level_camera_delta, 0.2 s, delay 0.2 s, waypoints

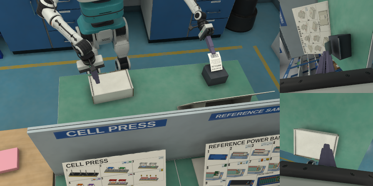R -197 1111 895, 14 99 4, -96 14 -25, 0. L 483 1124 1146, 25 34 -91, -9 94 33, 0. Base. Camera 1272, 3 81 59, 100 -3 0

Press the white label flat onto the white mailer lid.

R500501500 L460480490500500500499 B500500500
